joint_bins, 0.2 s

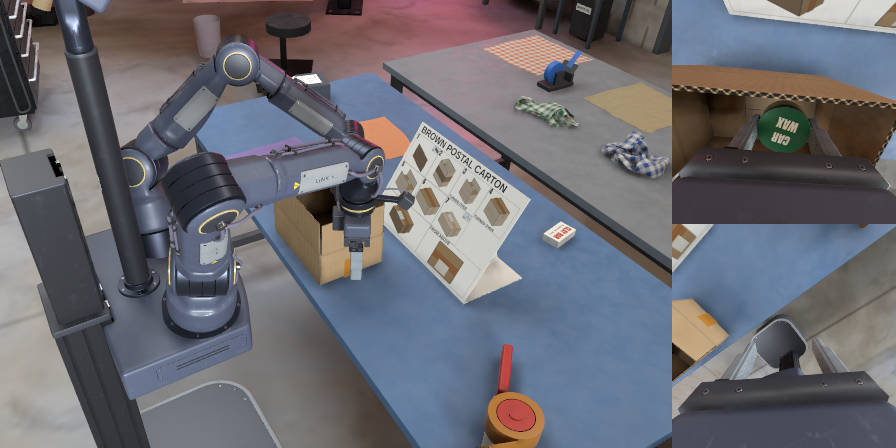R joints -68 -13 -64 113 -33 76 45, 329 -314 303, 0 0 -100, -53 -85 0, 80. L joints -32 55 -14 82 -9 52 28, 511 9 130, 0 0 -100, -1 -100 0, 67. Torso joints 564. Base. Camera -169 -1072 1083, 41 68 -61, 86 -51 1

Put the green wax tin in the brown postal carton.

128 128 128 128 128 128 128 185 132 141 128 129 128 113 128 145 128 128 128 128
